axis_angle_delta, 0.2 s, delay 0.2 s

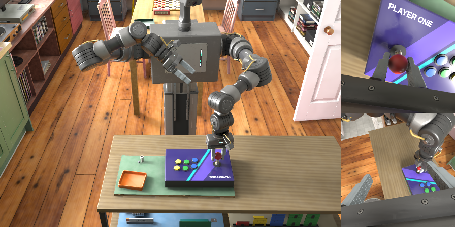R 414 -12 418, 30 75 -58, 95 -26 15, 110. L 602 102 105, 0 0 -100, 7 -100 0, 33. Base. Camera 1668 -171 1149, -80 5 -60, 6 100 0

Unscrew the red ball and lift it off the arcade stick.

right position: -0.1 0.0 0.0
left position: 0.0 0.0 0.2; rotation: 0.00 0.01 -1.00 3.6; gripper: 4.3
base: 0.0 0.0 0.0
